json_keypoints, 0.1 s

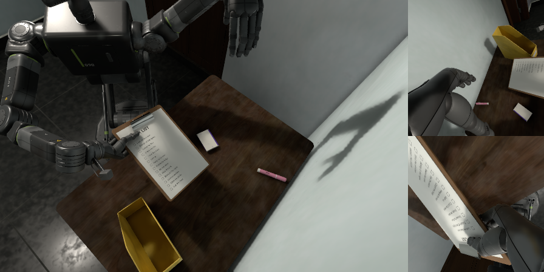R 451 146 191, -71 70 -10, 10 -4 -99, 0, tips 18 39 124, 24 54 125, 2 48 124, -12 44 120, -27 49 109. L 369 436 520, 0 0 -100, -100 0 0, 96, tips 15 12 123, 21 -106 124, 4 -106 125, -13 -107 122, -28 -104 102. Camera 850 285 903, -47 12 -88, 12 99 7
{"right": {"points": [535.4, 62.3, 202.2, 449.6, 146.7, 200.5, 451.5, 145.9, 180.6], "thumb": [17.7, 38.9, 124.4], "index": [24.0, 54.2, 125.0], "middle": [2.2, 47.6, 124.1], "ring": [-11.6, 44.1, 119.5], "little": [-27.4, 49.1, 109.5]}, "left": {"points": [369.3, 436.2, 639.7, 311.1, 435.9, 519.8, 427.1, 436.0, 519.5], "thumb": [15.0, 12.0, 123.1], "index": [21.1, -105.6, 124.2], "middle": [4.0, -106.2, 125.3], "ring": [-12.6, -106.9, 121.5], "little": [-28.2, -104.4, 102.2]}}

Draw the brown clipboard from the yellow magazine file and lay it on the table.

{"right": {"points": [556.5, 67.7, 175.7, 463.4, 142.5, 160.2, 468.1, 141.5, 140.6], "thumb": [10.2, 67.9, 109.2], "index": [19.3, 35.7, 115.9], "middle": [4.8, 39.5, 119.4], "ring": [-11.6, 44.3, 119.8], "little": [-28.0, 49.8, 109.3]}, "left": {"points": [368.9, 436.0, 639.8, 310.8, 435.8, 519.9, 426.8, 435.8, 519.7]}}
